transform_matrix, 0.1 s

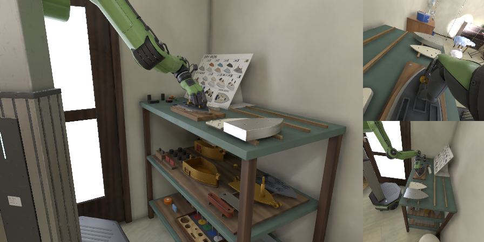R 323 -517 836, 14 -26 -95, -84 -54 2, 10, tips 17 29 107, 18 63 108, 7 44 68, -10 41 60. Base. Camera -694 -644 1050, 94 20 -26, 21 -98 -1
matrix: 0.524 -0.839 0.144 0.323 -0.798 -0.543 -0.259 -0.517 0.296 0.021 -0.955 0.836; gripper: 0.010; thumb: 0.017 0.029 0.107; index: 0.018 0.063 0.108; middle: 0.007 0.044 0.068; ring: -0.010 0.041 0.060
base: 0.000 0.000 0.000

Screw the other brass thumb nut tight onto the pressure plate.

matrix: 0.386 -0.919 0.075 0.324 -0.876 -0.391 -0.284 -0.518 0.290 0.044 -0.956 0.836; gripper: 0.011; thumb: 0.017 0.027 0.107; index: 0.018 0.064 0.107; middle: 0.007 0.044 0.069; ring: -0.010 0.041 0.062
base: 0.000 0.000 -0.001
